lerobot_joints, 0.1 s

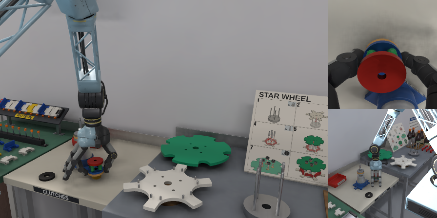R joints 29 43 26 120 -41 26 -102, 603 -71 39, -1 0 -100, -65 76 1, 51, tips 0 -39 176, 30 106 171, 0 36 178, -30 105 171. Torso joints 536. Base. Camera -260 -703 595, 88 37 -29, 39 -92 1
{"j1.pos": 28.9, "j2.pos": 42.7, "j3.pos": 25.6, "j4.pos": 120.5, "j5.pos": -41.2, "j6.pos": 26.2, "j7.pos": -101.7, "grip.pos": 34, "thumb_x.pos": 0.0, "thumb_y.pos": -38.6, "thumb_z.pos": 175.5, "index_x.pos": 30.3, "index_y.pos": 106.2, "index_z.pos": 170.7, "middle_x.pos": 0.0, "middle_y.pos": 35.9, "middle_z.pos": 177.9, "ring_x.pos": -30.3, "ring_y.pos": 105.5, "ring_z.pos": 171.4, "t1.pos": 536.0, "forward.pos": 0.0, "left.pos": 0.0, "turn_left.pos": 0.0}

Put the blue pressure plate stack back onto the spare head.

{"j1.pos": 29.7, "j2.pos": 40.1, "j3.pos": 27.6, "j4.pos": 120.9, "j5.pos": -39.6, "j6.pos": 28.2, "j7.pos": -102.4, "grip.pos": 24, "thumb_x.pos": 0.0, "thumb_y.pos": -24.8, "thumb_z.pos": 172.7, "index_x.pos": 30.3, "index_y.pos": 99.9, "index_z.pos": 174.2, "middle_x.pos": 0.0, "middle_y.pos": 14.8, "middle_z.pos": 171.9, "ring_x.pos": -30.3, "ring_y.pos": 100.7, "ring_z.pos": 174.3, "t1.pos": 536.2, "forward.pos": -0.2, "left.pos": 0.0, "turn_left.pos": 0.0}
